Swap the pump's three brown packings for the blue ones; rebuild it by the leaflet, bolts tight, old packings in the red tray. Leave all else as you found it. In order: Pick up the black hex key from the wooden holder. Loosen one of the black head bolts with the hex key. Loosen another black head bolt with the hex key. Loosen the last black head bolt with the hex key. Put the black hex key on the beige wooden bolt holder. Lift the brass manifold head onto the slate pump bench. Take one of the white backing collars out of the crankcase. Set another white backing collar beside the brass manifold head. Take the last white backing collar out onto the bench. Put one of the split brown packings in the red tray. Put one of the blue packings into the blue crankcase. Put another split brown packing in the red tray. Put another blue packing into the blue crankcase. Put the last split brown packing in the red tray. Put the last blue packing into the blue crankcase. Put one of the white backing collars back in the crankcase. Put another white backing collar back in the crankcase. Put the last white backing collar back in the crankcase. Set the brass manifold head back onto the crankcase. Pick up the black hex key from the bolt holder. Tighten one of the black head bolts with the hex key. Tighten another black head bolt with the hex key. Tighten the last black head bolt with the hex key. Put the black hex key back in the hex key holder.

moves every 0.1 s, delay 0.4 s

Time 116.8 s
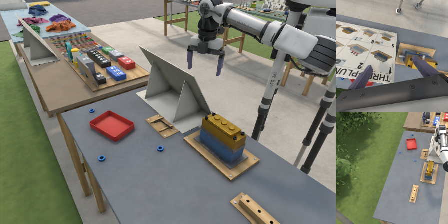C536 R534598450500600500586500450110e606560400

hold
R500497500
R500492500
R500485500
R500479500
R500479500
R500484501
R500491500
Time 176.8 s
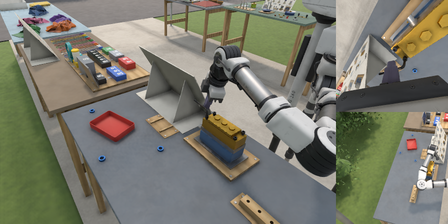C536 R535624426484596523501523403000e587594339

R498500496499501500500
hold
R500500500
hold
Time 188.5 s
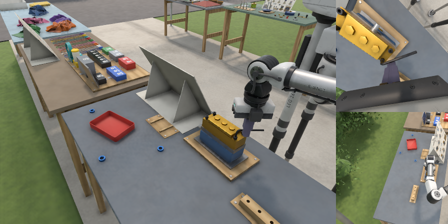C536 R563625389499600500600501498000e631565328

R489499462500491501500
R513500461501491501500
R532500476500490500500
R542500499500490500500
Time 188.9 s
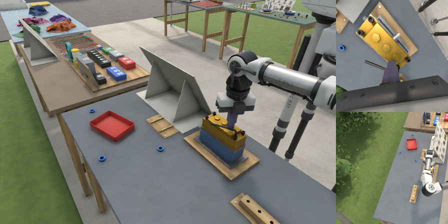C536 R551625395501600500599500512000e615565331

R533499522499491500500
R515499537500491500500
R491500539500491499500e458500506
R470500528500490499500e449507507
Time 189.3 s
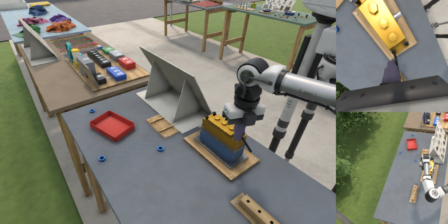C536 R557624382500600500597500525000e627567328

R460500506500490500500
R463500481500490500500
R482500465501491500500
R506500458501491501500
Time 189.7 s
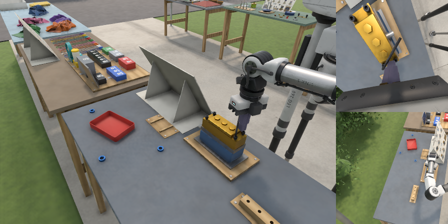C536 R560624396500600500593500537000e624564329

R527499470500491501500
R540499491499490500500
R536500515499490500500
R522500534500490500500
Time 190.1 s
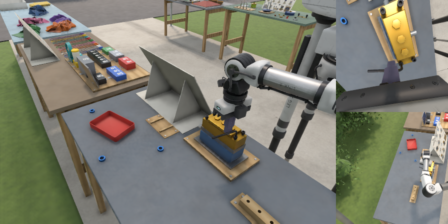C536 R549624388501600501587499550000e616566330

R500500540500491499500e466501503
R476500534500491499500e449505506
R462500513500491500500e457504508
R460500489500490500500
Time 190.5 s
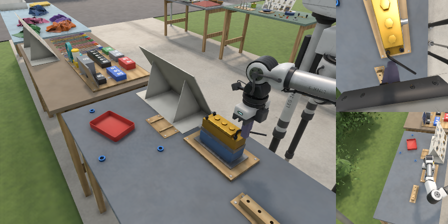C536 R563624386500600500579500561000e632565328

R473499471500491500500
R491500463501492500500
R509500466500493501500
R521500476500493501500
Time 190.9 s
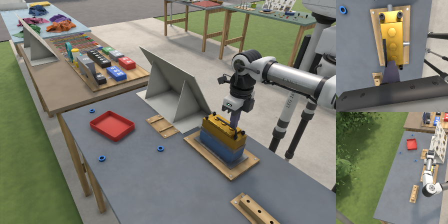C536 R553624396500600500571500571000e616565331

R525499488500494500500
R524500497500496500500
R519500502499497500500
R514500504500498500500
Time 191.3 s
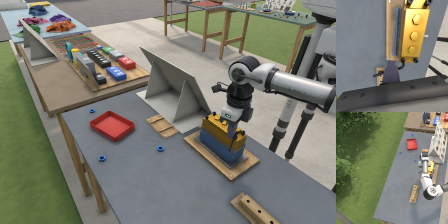C536 R551624383500600500562500579000e621567329

R508500503500498499500
hold
hold
hold
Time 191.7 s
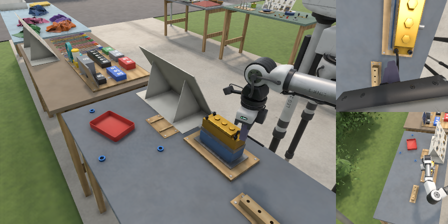C536 R560624382500600500557500582000e632566328

R499494500
R498488500500500501532
R495486507502500504500
R492489514504500506500
R491493517505500506500
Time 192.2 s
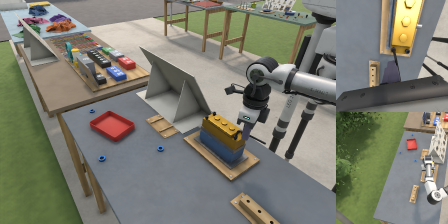C536 R561624382500600500556500583000e633566328

R493497514504500505500
R496499508
R499500503
hold
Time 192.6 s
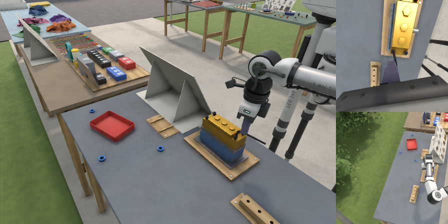C536 R559619385496600503556500583002e633565328

hold
hold
R500505500500501501500
R500509500499502502500
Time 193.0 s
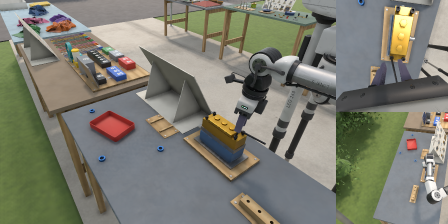C536 R557618389491599506556500583032e632566328

R500512500499502503500
R500510500499501502468
R500507500500501501500
hold
hold
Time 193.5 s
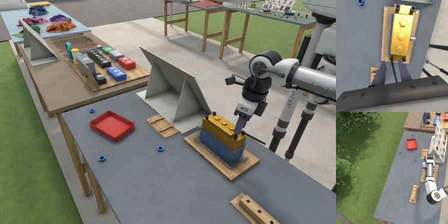C536 R557621389490599505558501582032e632567327

hold
hold
hold
R499499500498500497500
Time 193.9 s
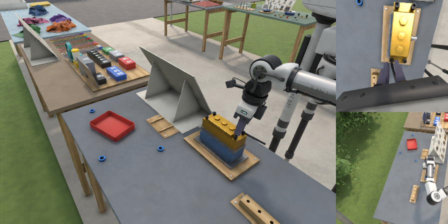C536 R557623389488599506558502581008e632568327

R499498500497500494500
R498498500496500492500
R498498500496500492500
R499494500497500494500
R500489500
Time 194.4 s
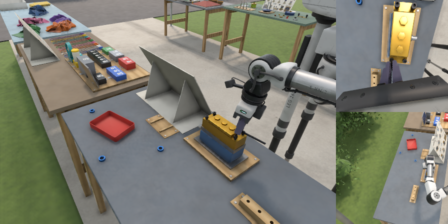C536 R557623389491599504559502581005e632568327

R500486500500500500500
R500486499
R500490493500498500500
R502495484500495500500
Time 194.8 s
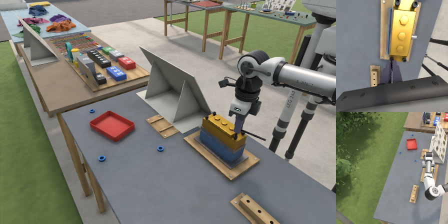C536 R557621389500600500559500581005e624563330

R503505469500491500500
R504515456500487500500
R505524447500484500500
R506529442500483500500
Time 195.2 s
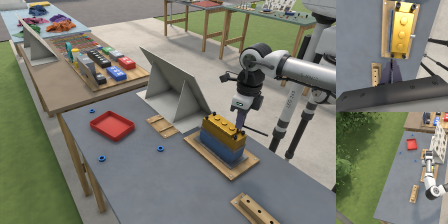C536 R557616387500600500557500582005e626561330

R506533441499483500500
R506535444499483500500
R505533455499485500500
R503529467500488500500
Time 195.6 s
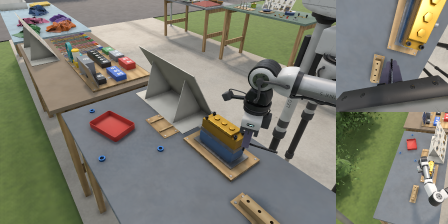C536 R559623369500600501541500591005e637565328

R501523482500493500500
R500517493
R500509499499499500500
hold
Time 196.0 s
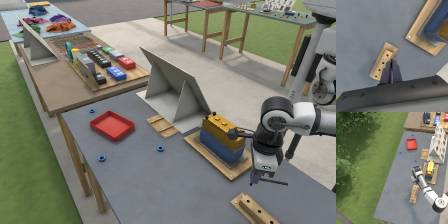C536 R561637349500600500520500598005e648573326

R500500500
hold
hold
R499505500501500501500
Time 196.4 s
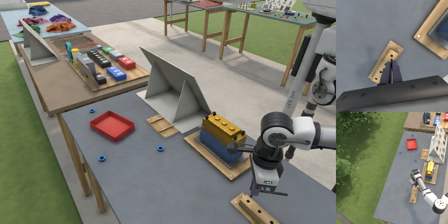C536 R561643346500600500515500599005e649576325

R499510501502500501500
R498513501
R498512500502500500500
R499510500
R500507500
hold
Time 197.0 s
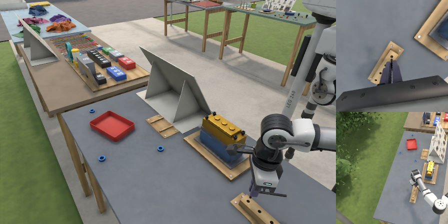C536 R561645346500600501515499599005e649578325

hold
hold
R500500500
R500501500
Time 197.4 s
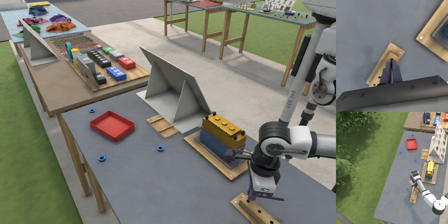C536 R561649346499600503515497599005e648580324

R500505500
R500509500
R500511500
R500511500500501501519
R500507500
R500503500500500500500
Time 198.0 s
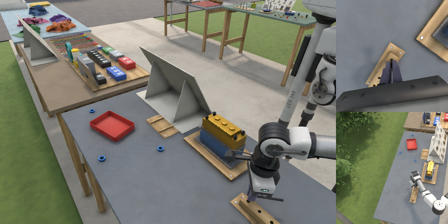C536 R561650346500600503515497599005e648581324

hold
hold
hold
hold
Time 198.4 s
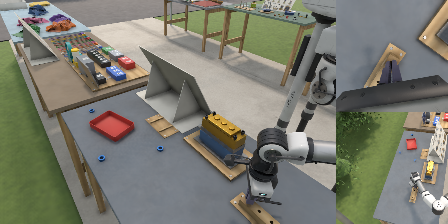C536 R561654346499600503516497599005e648583324

hold
R500497500e500500500
R500491500e500493500
R500483500e501485500
R500476500e501478500
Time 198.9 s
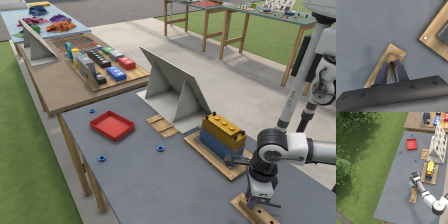C536 R560654346499600503516497599024e648583324

R500475500e500477500
R500476500e500477500
R500480500e500479500
R500485500e499482499
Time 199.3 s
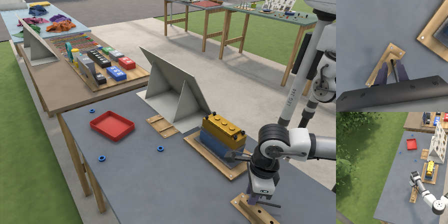C536 R560649346499600503516497599024e648580324

hold
hold
hold
hold
